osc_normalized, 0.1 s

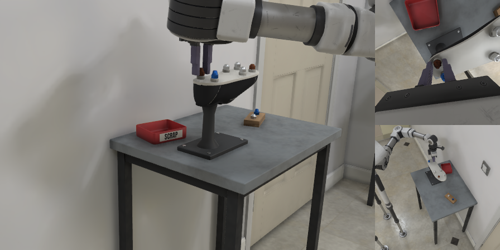R 651 -203 214, 0 -1 -100, -55 -83 1, 25. Base. Camera 369 862 392, 27 -92 -28, -96 -29 3

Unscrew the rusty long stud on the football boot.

[0.000, 0.000, 0.000, 0.000, 0.000, 0.006, 0.84, 0.000, 0.000, 0.000]
